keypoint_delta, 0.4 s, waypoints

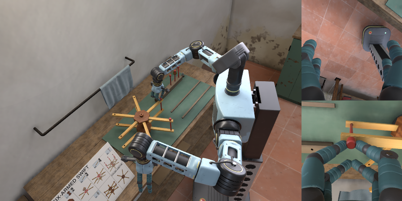R -87 1209 1155, -7 100 4, -59 -1 -81, 10, tips 19 -14 131, 19 12 131, -19 6 128, -19 -7 128. L -115 921 448, 0 100 0, 17 0 99, 112, tips 19 66 131, 19 -66 131, -19 -66 131, -19 66 131. Base. Camera 1404, -8 73 68, 99 11 0

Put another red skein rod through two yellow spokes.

R555500373494500498516502509t500509496i503486494m500494497r500506497 L500500499500500500500501500 B500500500
